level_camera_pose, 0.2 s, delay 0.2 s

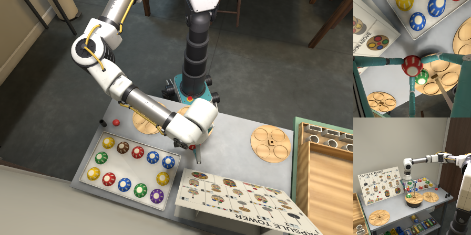R 59 793 234, 0 100 0, -11 0 99, 48, tips 0 -29 168, 27 16 169, -27 16 169. Base. Camera 879, -1 91 41, 100 1 0
R515698309500600500489500599048t500500500i500500500m500500500 B500500500

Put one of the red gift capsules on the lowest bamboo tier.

R540694320500600500484500599033t500506498i489495495m511495496
